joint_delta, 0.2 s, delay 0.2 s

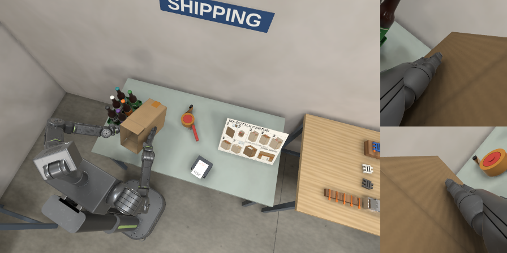R joints -4 1 -26 97 24 -20 75, 484 63 965, 32 94 -10, 89 -34 -30, 25, tips 47 87 62, 22 121 81, 4 129 84, -15 121 82, -34 103 72. L joints 39 57 -89 101 100 25 59, 487 136 965, 30 -95 -10, -90 -32 30, 26, tips 47 -87 62, 23 -120 81, 3 -130 84, -14 -122 80, -33 -103 71. Torso joints 865. Base. Camera 126 -495 2370, 35 19 -91, 49 -87 0

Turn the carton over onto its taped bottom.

R631483526513469218687485t500500500i500497503m500496505r500498502 L802479298499960347321485t499500500i500501502m501507507r499502503l500501500 B500500500
